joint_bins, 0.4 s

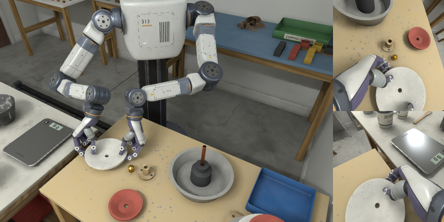R joints 20 43 -27 116 15 -102 138, 536 -328 27, 54 23 -81, -6 -95 -30, 11, tips 16 35 124, 23 66 125, 7 56 126, -10 41 57, -22 41 52. L joints 64 -5 -83 75 36 -77 156, 567 -202 29, 23 -70 -67, -49 -68 55, 7, tips 16 -40 123, 23 -66 125, 6 -58 125, -10 -40 60, -21 -40 54. Torso joints 634. Base. Camera 1250 -162 782, -76 14 -63, 18 98 0

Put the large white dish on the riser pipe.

162 112 120 127 134 97 116 0 128 128 128 128 128 128 128 128 128 128 129 127 128 128 127 149 144 134 147 151 114 130 0 128 128 128 128 128 128 128 128 128 128 127 126 128 127 127 128 128 128 128
